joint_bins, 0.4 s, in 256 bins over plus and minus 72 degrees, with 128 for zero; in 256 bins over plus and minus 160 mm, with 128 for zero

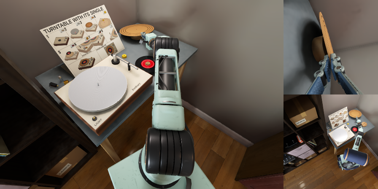R joints 34 78 0 51 -47 -37 -55, 847 -397 886, 97 -13 -18, 18 -3 98, 3. Torso joints 313. Base. Head -29 53. Camera -16 99 1441, 52 -29 -80, -49 -87 0

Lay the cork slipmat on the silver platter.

128 127 128 129 130 126 126 0 128 128 128 128 128 128
